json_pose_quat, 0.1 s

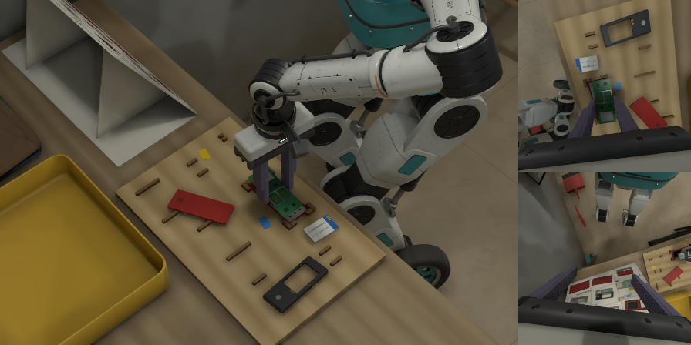R 436 -65 1094, 0 0 -100, 0 100 0, 128. L 361 367 837, 1 1 -100, 93 36 1, 41. Camera 574 1240 2041, -13 -60 -79, -97 24 -3
{"right": {"position": [0.436, -0.065, 1.094], "rotation": [0.000, 0.000, 1.000, 0.000], "gripper": 0.128}, "left": {"position": [0.361, 0.367, 0.837], "rotation": [0.001, 0.565, 0.825, 0.005], "gripper": 0.041}}

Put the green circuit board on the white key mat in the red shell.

{"right": {"position": [0.436, -0.064, 1.094]}, "left": {"position": [0.354, 0.361, 0.819], "rotation": [-0.003, 0.529, 0.849, -0.001], "gripper": 0.039}}
